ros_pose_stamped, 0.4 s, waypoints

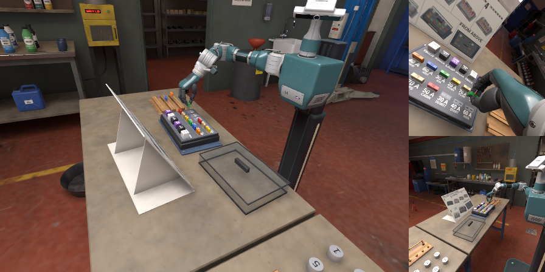R 534 -225 113, 0 0 -100, 100 -1 0, 4, tips 15 35 124, 24 55 125, 6 54 126, -10 42 56, -22 41 51. Base. Camera 939 694 545, -41 -74 -53, -89 46 5
pose: {position: {x: 0.5344, y: -0.2250, z: 0.1131}, orientation: {x: 0.709, y: 0.705, z: -0.001, w: 0.001}}
gripper: {position: 0.0043}
thumb: {thumb_x: 0.0151, thumb_y: 0.0355, thumb_z: 0.1239}
index: {index_x: 0.0239, index_y: 0.0553, index_z: 0.1249}
middle: {middle_x: 0.0059, middle_y: 0.0542, middle_z: 0.1256}
ring: {ring_x: -0.0098, ring_y: 0.0419, ring_z: 0.0565}
little: {little_x: -0.0217, little_y: 0.0415, little_z: 0.0515}
base: {forward: 0.0000, left: 0.0000, turn_left: 0.000}

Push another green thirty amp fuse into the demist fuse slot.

pose: {position: {x: 0.5193, y: -0.1693, z: 0.0876}, orientation: {x: 0.708, y: 0.706, z: -0.002, w: -0.001}}
gripper: {position: 0.0000}
thumb: {thumb_x: 0.0161, thumb_y: 0.0484, thumb_z: 0.1198}
index: {index_x: 0.0225, index_y: 0.0488, index_z: 0.1224}
middle: {middle_x: 0.0053, middle_y: 0.0468, middle_z: 0.1222}
ring: {ring_x: -0.0106, ring_y: 0.0426, ring_z: 0.0558}
little: {little_x: -0.0211, little_y: 0.0406, little_z: 0.0522}
base: {forward: 0.0001, left: 0.0000, turn_left: 0.000}
